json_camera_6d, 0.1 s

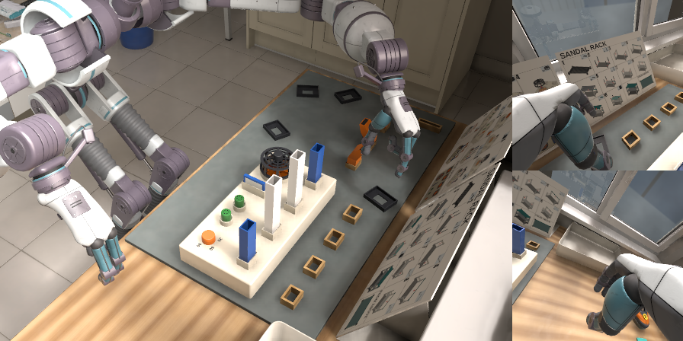R -289 165 1057, -2 73 68, 67 51 -54, 45, tips 22 26 153, 30 90 155, 6 91 155. L 313 -28 1402, -30 84 44, -66 -52 54, 55, tips 21 -7 153, 21 -112 155, 9 -54 93. Base. Camera 1077, 1 -73 -68
{"right": {"position": [-0.289, 0.165, 1.057], "rotation": [0.746, -0.442, 0.498, 0.666, 0.515, -0.541], "gripper": 0.045, "thumb": [0.022, 0.026, 0.153], "index": [0.030, 0.090, 0.155], "middle": [0.006, 0.091, 0.155]}, "left": {"position": [0.313, -0.028, 1.402], "rotation": [-0.685, 0.132, -0.717, -0.663, -0.522, 0.537], "gripper": 0.055, "thumb": [0.021, -0.007, 0.153], "index": [0.021, -0.112, 0.155], "middle": [0.009, -0.054, 0.093]}, "base": [0.000, 0.000, 0.000]}

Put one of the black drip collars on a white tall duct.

{"right": {"position": [-0.289, 0.165, 1.057], "rotation": [0.746, -0.442, 0.498, 0.666, 0.515, -0.540], "gripper": 0.045, "thumb": [0.021, 0.026, 0.153], "index": [0.030, 0.090, 0.154], "middle": [0.006, 0.090, 0.155]}, "left": {"position": [0.328, 0.006, 1.435], "rotation": [-0.687, 0.084, -0.721, -0.646, -0.525, 0.554], "gripper": 0.054, "thumb": [0.021, -0.008, 0.153], "index": [0.021, -0.110, 0.155], "middle": [0.009, -0.054, 0.093]}, "base": [0.000, 0.000, 0.000]}
